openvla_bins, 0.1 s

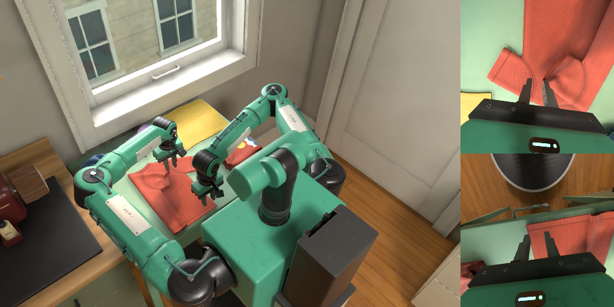R -81 172 1350, 0 68 74, -76 48 -44, 30. L -239 50 1461, 0 68 73, -80 43 -41, 23. Base. Camera 1912, 1 -67 -74

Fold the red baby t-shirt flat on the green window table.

128 128 128 128 128 128 70 132 120 123 129 135 133 64 128 128 128
